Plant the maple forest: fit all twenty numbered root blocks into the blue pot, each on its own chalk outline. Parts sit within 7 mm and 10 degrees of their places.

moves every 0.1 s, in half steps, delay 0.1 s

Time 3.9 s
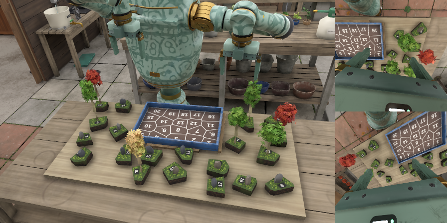C538 R450615481501600500590499456110e398566530 L550632460500600499590500457110e599608506

hold
B501504503
B504513511
L502500499 B508526522
B512538532
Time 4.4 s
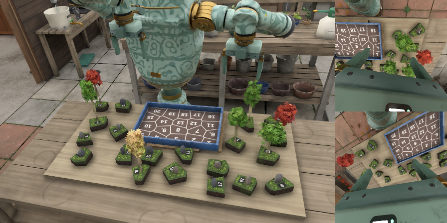C538 R454614479501600500591499458110e400566528 L554632460501600499591499458110e601608506

R509500495 B514547538
B515551542
B515551543
B514548540
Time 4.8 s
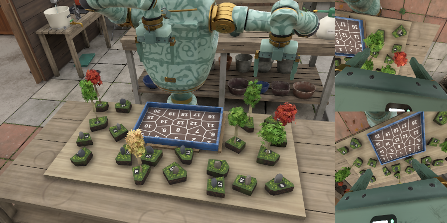C538 R482615462501600500595499469110e420566507 L584632455500600500595500469110e622608506

B511541533
B509530524
B505516514
R491498505
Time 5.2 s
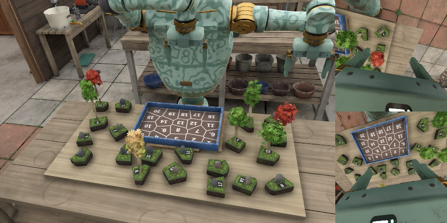C538 R505615452500600500597500477110e441566490 L607633454500600500597500477110e643608509

hold
hold
hold
hold
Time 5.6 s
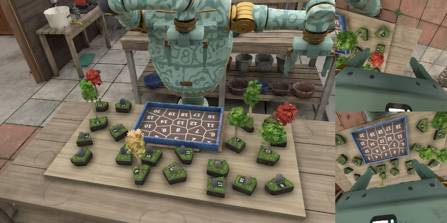C538 R504614452501600500597499477110e443566489 L607632454500600499597500478110e644608509

hold
hold
R499500503 L498500501
R500510500e501502502 L500510500e499512498
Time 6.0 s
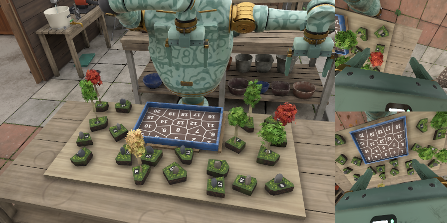C538 R505615452501600500597499477110e443566489 L607632454500600499597500478110e644608509

R499526498e501510502 L500524500e499530496
R499534498e500520500 L500534500e498542494
R500530500e500520500 L500530500e499536496
Re501508502 Le501520497
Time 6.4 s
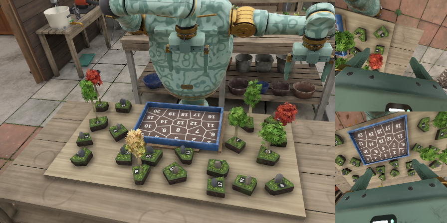C538 R505620452501600500597499477110e443568489 L607638454500600500597500478110e644613509

R499502504
hold
R499500503 L499500503
hold
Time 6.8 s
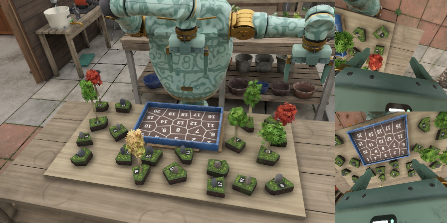C538 R505621452501600500597499477110e443569489 L607638454500600499597500478110e644616508

hold
L490496495
L476492487
L457484473
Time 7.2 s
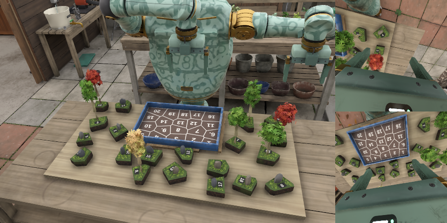C538 R505621452501600500597499477110e443569489 L606638453500600500597500478110e644615508

L438476462
L422470453
L414468448e460418434
L411466445498500501500
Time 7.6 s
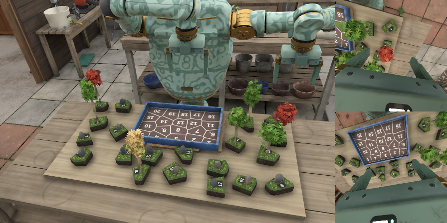C538 R505621452501600500597499477110e443569489 L592633445501600500597499478110e640601499

L408466443
L408462443
L409462445498500501500
L409460445e422450441
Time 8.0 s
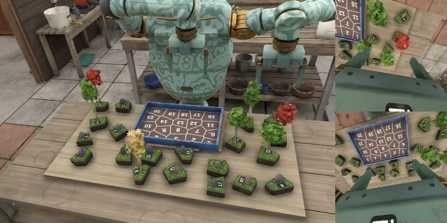C538 R505621452501600500597499477110e443569489 L573626433501600500597499477110e628585484

L411460445496500501500e419460444
L418458448e420466452
L427458456
L444464467
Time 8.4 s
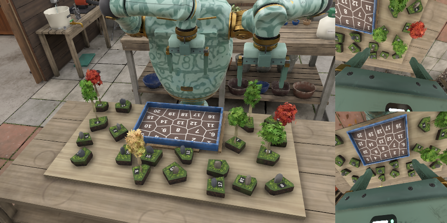C538 R505621452501600500597500477110e443569489 L555618422501600499597499477110e611575473

L462474477
L481486488
L494494496
hold
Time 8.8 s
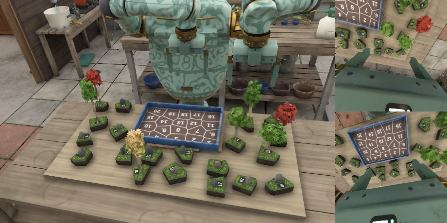C538 R505621452501600500597499477110e443569489 L548614418500600499597500477110e600571469

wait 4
L501498502
hold
hold
hold
L501498502499498498500
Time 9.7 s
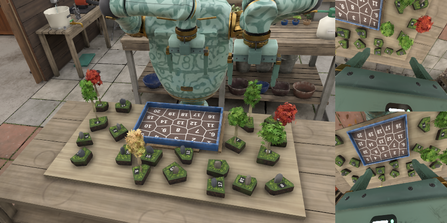C538 R505621452501600500597499477110e443569489 L548614418500600499597500477110e601571469

L506498500497494497500
L513498495494488496500
L521498493490480495500
L531500491487474494500
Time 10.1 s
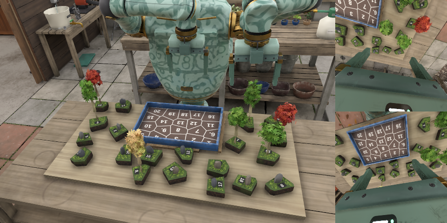C538 R505621452501600500597499477110e443569489 L550614417502600496599497484110e601571469

L539498490483468493500
L548496487478462493500
L556496485475456494500e524480532
L562496484473450495500e526478538
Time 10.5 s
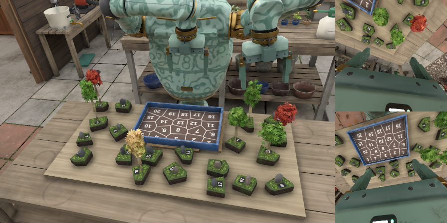C538 R505621452501600500597499477110e443569489 L559614415510598484599492509110e605569473

L571494486467446497500e532482542
L576494486464446500500e537486546
L578496487460446506500e541490551
L576498488457448511500e545494554
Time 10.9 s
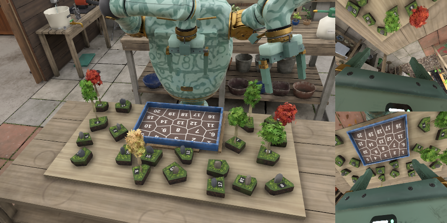C538 R505621452501600500597499477110e443569489 L574613411520592467588498548110e612565482

L571500490456454520500e548500559
L557502488457466530500e552508562
L537504489460480537500e554520562
L512502487463498540500e553530555
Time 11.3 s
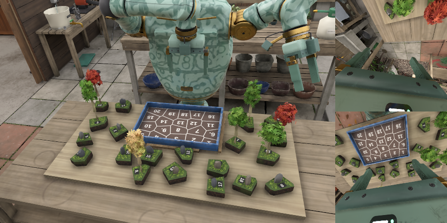C538 R505621452501600500597499477110e443569489 L588613408518582445567530567110e622565494

L488496483466512542500e551538548
L471486483465524540500e546544541
L460474482460534537500e542550536
L454458484454540531500e541558532
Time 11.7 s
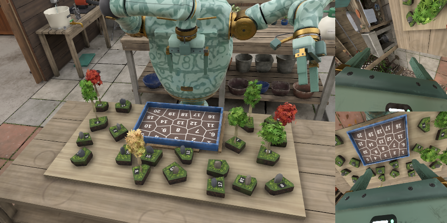C538 R505621452501600500597499477110e443569489 L585611405489567426560564549110e632573504

L455446486445544526500e538566525
L462434488433546515500e536578517
L473426490419546499500e533590510
L482430491408540479500e523594494
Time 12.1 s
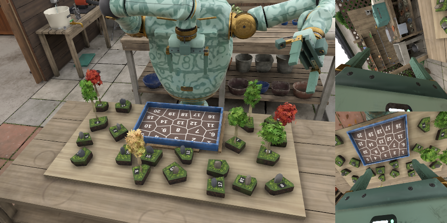C538 R505621452501600500597499477110e443569489 L578600402456528415557582497110e640586510

L485440493400530463500
L477456495399520453500
L461466499396514445500
L445470507393510442500e485574446
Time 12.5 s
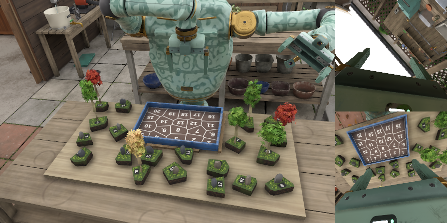C538 R505621452501600500597499477110e443569489 L574589401439484422568539438110e643604507

L429474516390506441500e476560438
L413476529386506441500e470540434
L399486538384508441500e465524430
L391494547383510444500e460510429
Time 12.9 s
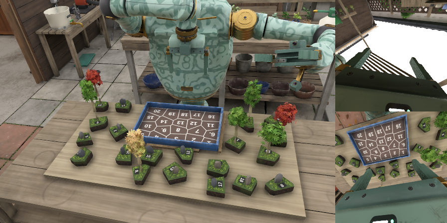C538 R505621452501600500597499477110e443570489 L559584405423461449564455437110e639617495

L390506556383512446500e460494434
L395518558384514448500e459480438
L404532557387518449500e455470439
L413546554391524449500e455462446
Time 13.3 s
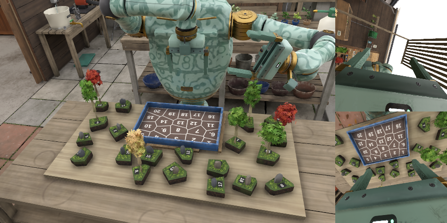C538 R505621452501600500597499477110e443569489 L536586416406469489531405496110e631617481

L428554549396528452500e456454452
L444560541401530454500e459446461
L462562530408532454500e458444466
L479562518416534453500e461440473
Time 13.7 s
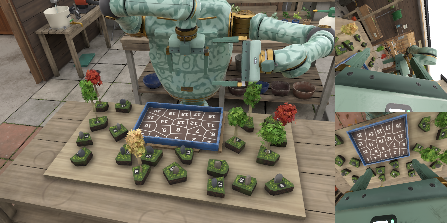C538 R505621452501600500597499477110e443569489 L522598425402507518506421561110e622608470

L496556508423534455500e461438480
L510548499432532456500e466440487
L521540493440530457500e470444494
L529532486447528459500e472442499
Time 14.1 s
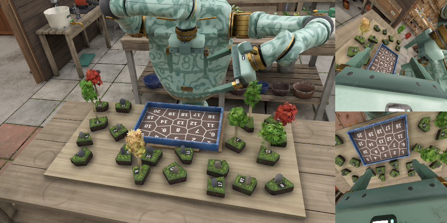C538 R505621452501600500597499477110e443569489 L521609425416549525505461592110e614595466

L534522482455526463500e473444501
L536512481463524466500
L536506483470520468500
L533502484474514473500
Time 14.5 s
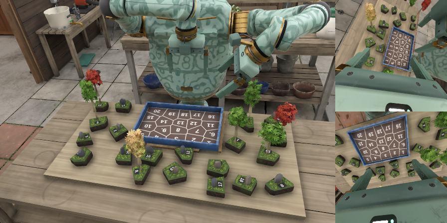C538 R505621452501600500597499477110e443569489 L527613422434572520515486598110e609585466

L529498486479512478500
L524498489485510482500e487474507
L517496494492506488500
L508496497495502493500
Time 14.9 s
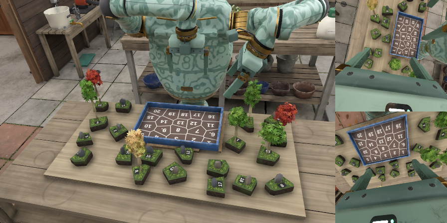C538 R505621452501600500597499477110e443569489 L534614419450585513523499597110e606579467

hold
L501500502
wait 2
R487506498 L490512497
R472516493500502500460 L478528493499496498460
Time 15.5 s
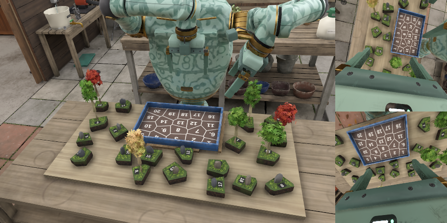C538 R505621452501600500597499477110e443570489 L535614419451587512524500597110e605578468

R448528484498510501460 L461550484498484494460
R429536478498522501460 L446568479497470492460
R414542473496538501478 L438582473497462491470
R407548471492552503500 L434588470496458489500
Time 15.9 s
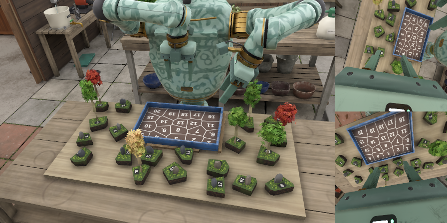C538 R495626449500600499595499470065e435572489 L527623416454588507513499599052e602580464

R405550470491560505500 L432590471497458486500e439508471
R403550471493562505500 L432590471498456488500e428508470
R400548469494562506500 L432590471500456487500
R401550471494562506500 L434592470500456489500
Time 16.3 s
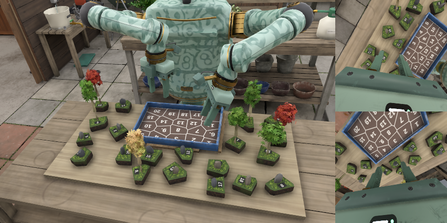C538 R475637443497600495576499434052e421577491 L514642409462592493483500599040e590583458

R403548471494562506500 L434590470500456489500
R403550471496562508500 L435590472502458489500
R401548471496560508500 L438582475502462489500
R401548471497560510500 L443574478501466491500
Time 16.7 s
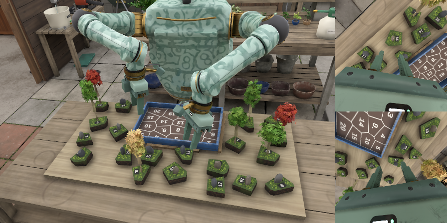C538 R455648436490599495539500408052e413583492 L500661403474595486454500589040e570590452

R401546471497562510500 L458556483501480496500
R403548473499562509500 L471538489
R404546474499562509500 L487518494498498501500
R403546477501560508500
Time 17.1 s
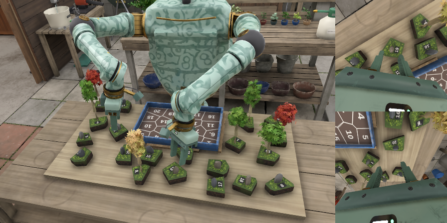C538 R434658430483599501495500400052e409590492 L491674399480597485441501581040e555599451

R403548477501560508500
R405548478503560508500
R414544477503550508500
R425538480502536506500
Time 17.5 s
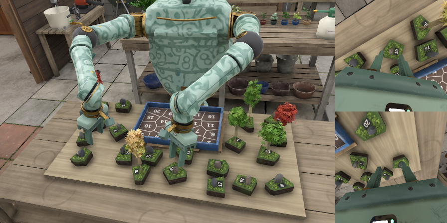C538 R413669426480597511453500412052e410599489 L490675399480597484440501580040e554599451

R443528484499520504500
R462518488
R483508493
hold
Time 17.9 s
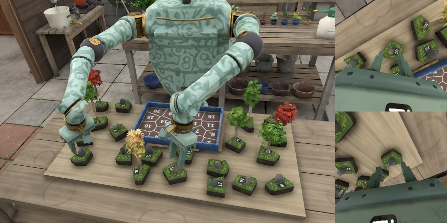C538 R400675422479597516438499422052e416608484 L490675399480597484440501580040e555599451

hold
hold
hold
hold
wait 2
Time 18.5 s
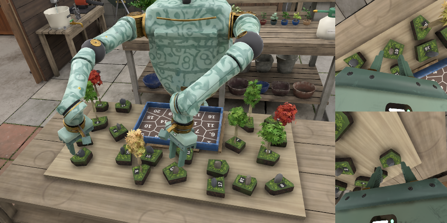C538 R399676422479597515438499421052e416608484 L490675399480597484440501580040e554599451

hold
L499512503503498501500
L499526503503498503500
L496536499503498503500
L494536496
L493532498
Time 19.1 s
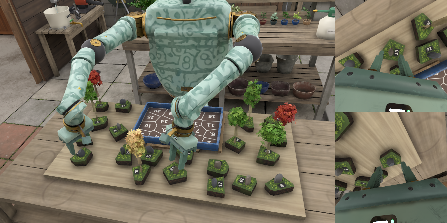C538 R399675422479597515438499421052e416608484 L490679399479597485439499579040e554603451

L495526498
L495518498
L497512499501500502500
hold
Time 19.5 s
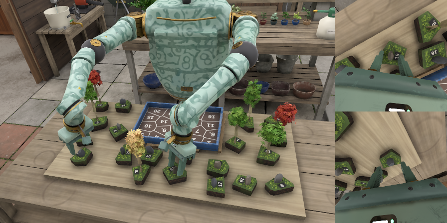C538 R399675422479597515438499421052e416608484 L489686398479597486439498579040e551608451

hold
hold
L499498503500500500460
hold
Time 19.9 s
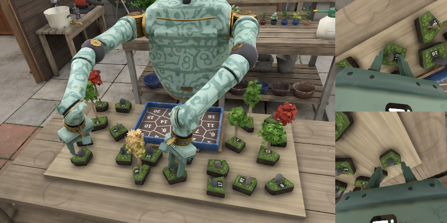C538 R399675422479597515438499421052e416608484 L488686398478597486439498579040e551609451

L500500500
hold
hold
R500498500
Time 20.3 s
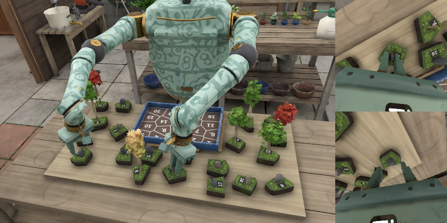C538 R399675422479597515438499421052e416608484 L488686398478597486439497579015e551609451

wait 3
L501484502
L501466502
L499444509498504501500
L496434525500510500500
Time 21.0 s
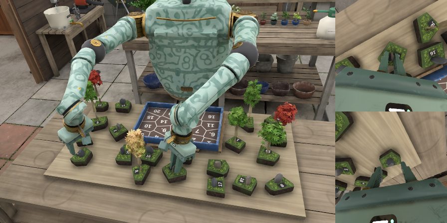C538 R399675421479597515438499421052e416608484 L488683398478597486439498579015e552607451

L493432551500520500500
L489436576500526500500
L488446598502530499500
L490458610502532499500e523442511
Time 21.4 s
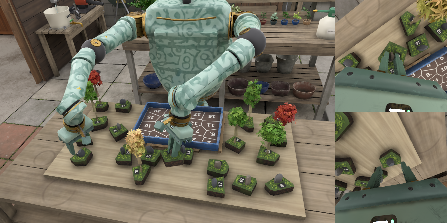C538 R399675422479597515438499421052e416608484 L487670407476596488450498586015e557595452

L492472615502534499500
L495482618502534499500
L498490620502534499500
L499494619502534499500
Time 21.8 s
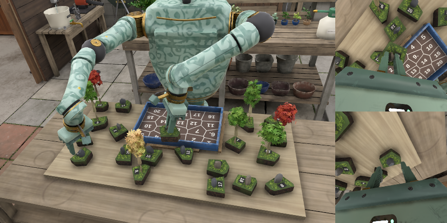C538 R399675422479597515438499421052e417608484 L484664430474596494471499596015e563585454

L500498621502534499500
L500500621502532499500
L500502621502532499500
L501502618502534499500
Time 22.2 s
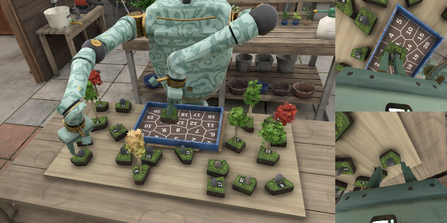C538 R399675422479597515438499421052e417608484 L484663455474597500495499600015e564580456

L501500612503532501500e481480511
L501498599501526502500e475480513
L501498576500518500500
L501496551502510499500
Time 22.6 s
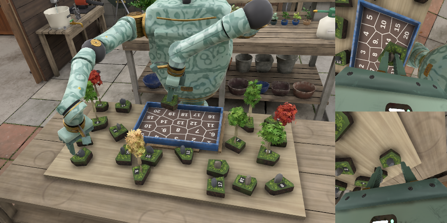C538 R399675422479597515438499421052e416608484 L484663477474596505516499599015e560576458

L500498525502504499500
hold
hold
hold
